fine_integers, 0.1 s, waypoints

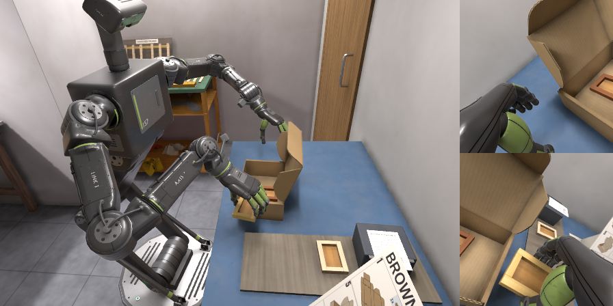R 460 -145 115, 3 7 -100, 100 -6 3, 62, tips 14 7 124, 21 84 125, 4 84 125, -12 84 122, -27 81 109. L 472 233 110, 9 -23 -97, -96 22 -15, 70, tips 15 -4 124, 21 -89 126, 4 -89 125, -12 -90 122, -27 -90 109. Base. Camera 618 -743 694, -27 80 -54, 96 28 -6
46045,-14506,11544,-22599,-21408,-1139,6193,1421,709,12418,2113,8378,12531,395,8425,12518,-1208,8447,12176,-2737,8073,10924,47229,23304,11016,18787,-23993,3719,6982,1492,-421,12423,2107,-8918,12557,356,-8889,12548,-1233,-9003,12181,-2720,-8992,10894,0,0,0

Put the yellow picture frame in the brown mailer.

44793,-9913,11087,-22603,-21354,-1063,4734,1419,3003,12147,2094,7172,12446,400,7732,12429,-1180,8140,12165,-2754,8169,10928,47266,23321,11006,18858,-23954,3839,6920,1476,-434,12424,2102,-8951,12556,360,-8905,12550,-1229,-9019,12181,-2754,-9163,10884,12,-9,1
